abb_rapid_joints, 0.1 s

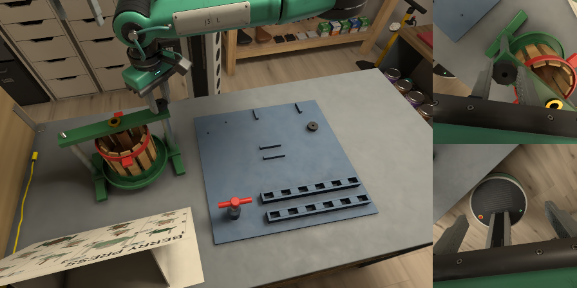R joints 93 42 -80 131 -80 98 -90, 402 -135 330, 0 0 -100, 0 -100 0, 110. L joints 93 39 -96 106 90 -85 -44, 559 157 240, 0 1 -100, 93 -36 0, 32. Torso joints 758. Base. Camera 922 426 684, -53 -18 -83, -30 95 -2
T_ROB_R: MoveAbsJ [93.0,41.8,-79.9,131.4,-80.3,97.6,-89.5], vmax, fine, tool0;
T_ROB_R: g_MoveTo 110.0;
T_ROB_L: MoveAbsJ [93.0,39.2,-96.5,106.5,90.4,-85.1,-43.6], vmax, fine, tool0;
T_ROB_L: g_MoveTo 32.4;
Set_torso [758.0];
Set_base [0.0,0.0,0.0];

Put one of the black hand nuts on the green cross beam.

T_ROB_R: MoveAbsJ [92.9,41.9,-80.0,131.5,-80.5,97.5,-89.6], vmax, fine, tool0;
T_ROB_L: MoveAbsJ [92.4,38.9,-96.3,106.2,90.5,-85.1,-71.2], vmax, fine, tool0;
T_ROB_L: g_MoveTo 23.8;
Set_torso [759.3];
Set_base [0.1,-0.1,0.0];
